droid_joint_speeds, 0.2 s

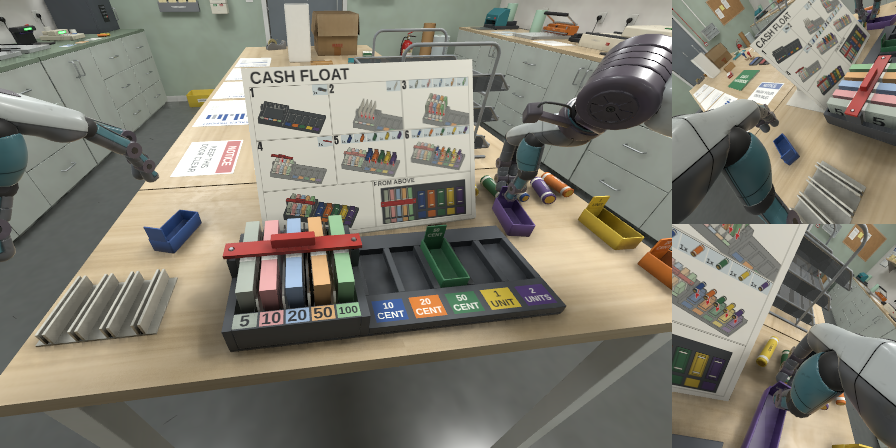R joints 142 76 -100 115 66 -70 55, 732 -419 54, 0 0 -100, 98 -20 0, 12, tips 22 42 153, 29 74 155, 5 75 155. L joints 147 77 -89 130 91 -69 26, 602 263 153, 0 0 -100, -87 50 0, 119, tips 21 30 142, 30 -146 143, 6 -147 144. Torso joints 267. Base. Head -7 39. Camera 267 -10 367, 78 -9 -62, -12 -99 0

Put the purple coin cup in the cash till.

[0.00, 0.00, 0.00, 0.00, 0.00, 0.00, 0.00, 0.98, 0.000, 0.012, 0.000, 0.000, -0.017, -0.004, 0.000, -0.017, -0.004, 0.00, 0.00, 0.00, 0.00, 0.00, 0.00, 0.00, 0.00, 0.000, 0.000, 0.000, 0.000, 0.000, 0.000, 0.000, 0.000, 0.000, 0.000, 0.000, 0.000, 0.00, 0.00, 0.00]
